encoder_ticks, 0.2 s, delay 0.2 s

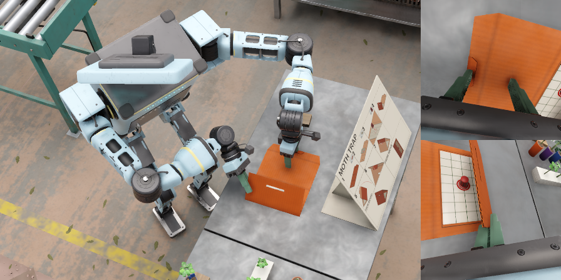R joints 110 1 -93 98 -149 98 52, 545 67 39, 73 -6 -68, 44 -72 54, 1. L joints 114 52 -86 102 -95 87 82, 525 273 18, 2 -3 -100, 52 -85 3, 67. Torso joints 333. Base. Camera 1449 -440 1787, -54 24 -81, 57 81 -13
3298,2058,994,3159,352,3165,2638,1,3349,2641,1066,3214,967,3036,2976,67,333,0,0,2048

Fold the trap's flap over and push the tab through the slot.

3298,2059,997,3161,355,3162,2636,0,3381,2654,1045,3226,987,3035,2976,67,331,0,0,2048
